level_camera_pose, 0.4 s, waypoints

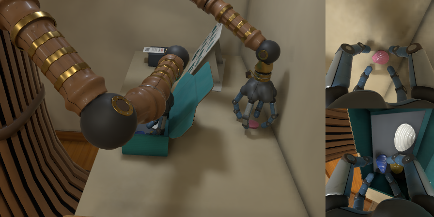R -55 621 872, -38 92 1, 62 27 -74, 61, tips 0 -40 179, 40 0 179, 0 41 179, -40 0 179. L 374 660 993, -1 100 0, 60 0 80, 79, tips 0 49 179, 50 0 179, 0 -49 179, -49 0 179. Base. Camera 689, 2 53 85, 100 -3 0
R486655468462592501562527426061t500500500i500500500m500500500r500500500 L594665498499600500560500580079t500500500i500500500m500500500r500500500 B500500500

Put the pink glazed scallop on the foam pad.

R486647468462592501562527426062r499500500 L594668498500600500560500580078
